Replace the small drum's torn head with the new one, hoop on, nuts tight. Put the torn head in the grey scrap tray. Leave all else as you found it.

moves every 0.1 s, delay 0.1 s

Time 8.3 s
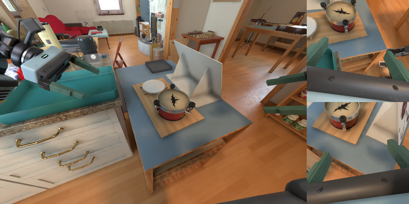C544 R588554316446564554553475581110e642568232 L449545322583556506500510400110e378562262 E493544

hold
B505500500
B515500500
B523500500
B521500500
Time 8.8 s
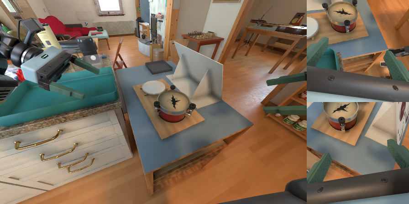C544 R588554316446564555553475581110e642568231 L449545322583556506500510401110e379563262 E493544

B511500500
hold
hold
hold
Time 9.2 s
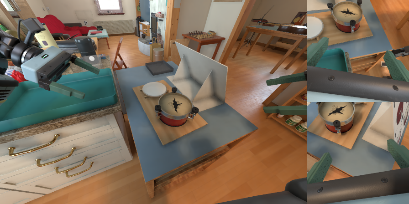C544 R588554316446564554552475581110e642568232 L449545322583556506500510400110e378562263 E493544

hold
hold
hold
hold
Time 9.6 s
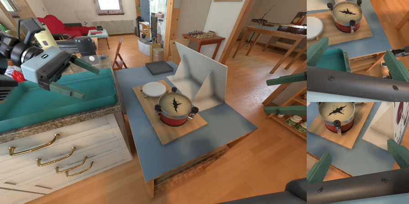C544 R588554316446564554553475581110e642568232 L449545322583556506500510400110e378562262 E493544

hold
hold
Re499503502
Re496510507
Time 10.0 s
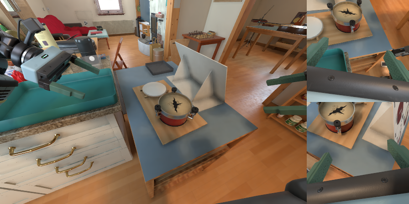C544 R588554316446564554553475581110e642568232 L449545322583556506500510400110e378562262 E493544

Re494514511
R500500500e493514512
Re493514512
Re492515514
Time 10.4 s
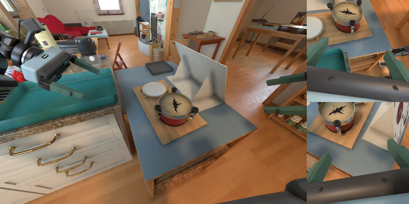C544 R588554316446564554552475581110e640573236 L449546322583556506500510400110e378562262 E493544

R501500500e490516515
Re489515516
Re488515517
Re487515518
